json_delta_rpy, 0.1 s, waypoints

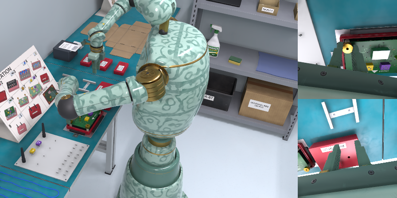R 413 -250 130, 0 -1 -100, -13 -99 1, 32. L 435 97 48, -1 0 -100, -40 -92 0, 20. Base. Camera -62 1336 1226, 8 -79 -61, -98 -18 10

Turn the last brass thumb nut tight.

{"right": {"position": {"x": 0.6, "y": -0.4, "z": 0.8}, "rotation": {"roll": -0.2, "pitch": 0.0, "yaw": -0.2}}, "left": {"position": {"x": 1.7, "y": -0.3, "z": -0.2}, "rotation": {"roll": -0.2, "pitch": -0.5, "yaw": -34.5}, "grip": 0.10}, "base": {"forward": 0.1, "left": -0.2, "turn_left": 0.0}}
